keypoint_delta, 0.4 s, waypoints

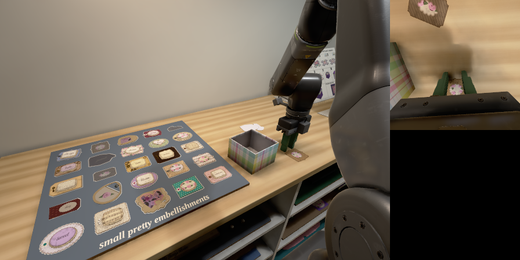R 331 391 564, 0 100 0, 87 0 49, 28. Base. Camera 403, -1 49 87, 100 1 0

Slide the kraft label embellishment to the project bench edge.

R534502441499499499499500499 B500500500
